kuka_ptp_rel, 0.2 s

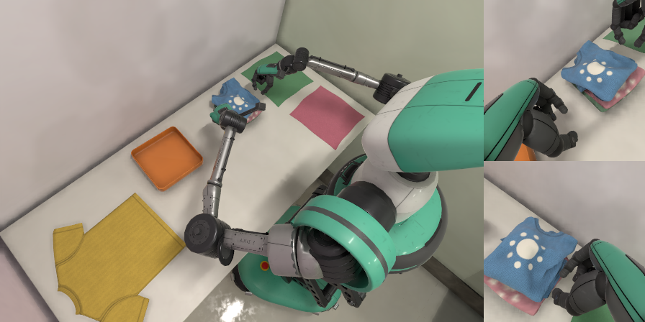R joints 43 50 -44 94 55 -55 26, 574 -223 110, -2 20 -98, 99 16 1, 10, tips 15 29 123, 16 63 125, 6 44 73, -10 41 66, -21 39 59. L joints 57 32 -65 100 41 -62 49, 526 -3 130, -4 -21 -98, -95 31 -3, 18, tips 15 -23 124, 15 -70 125, 6 -43 75, -9 -41 65, -21 -39 59. Torso joints 278. Base. Camera 133 458 992, 26 -39 -88, -71 -69 10

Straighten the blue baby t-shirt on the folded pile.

R: PTP_REL {A1 0.30, A2 -2.11, A3 -1.32, A4 -0.35, A5 -3.83, A6 -0.95, A7 2.27}
R: GRIP(12.8)
R: SET_thumb({thumb_x -1.0, thumb_y -6.9, thumb_z 1.9})
R: SET_index({index_x -1.0, index_y 7.9, index_z 1.2})
R: SET_middle({middle_x 0.0, middle_y 0.0, middle_z 4.0})
R: SET_ring({ring_x 0.0, ring_y -1.0, ring_z 2.0})
R: SET_little({little_x 0.0, little_y -1.0, little_z 3.0})
L: GRIP(17.9)
